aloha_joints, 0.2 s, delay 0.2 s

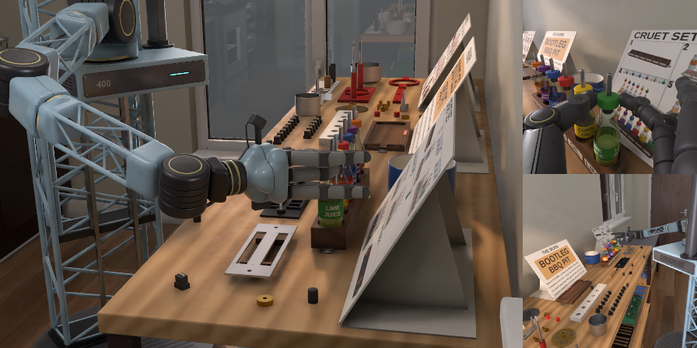R joints 46 97 76 68 6 64 -17, 881 79 159, 8 100 -1, 100 -8 0, 27, tips 0 -28 175, 30 100 175, 0 22 177, -30 103 173. Torso joints 602. Base. Camera 1930 -724 546, -81 51 -30, 54 84 -3
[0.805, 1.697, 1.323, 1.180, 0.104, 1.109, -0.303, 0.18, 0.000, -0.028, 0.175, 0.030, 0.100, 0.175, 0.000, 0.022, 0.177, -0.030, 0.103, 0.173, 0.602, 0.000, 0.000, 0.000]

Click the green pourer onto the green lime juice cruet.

[0.805, 1.703, 1.320, 1.177, 0.103, 1.111, -0.308, 0.08, 0.000, -0.021, 0.173, 0.030, 0.099, 0.175, 0.000, 0.011, 0.173, -0.030, 0.107, 0.171, 0.602, 0.000, 0.000, 0.000]
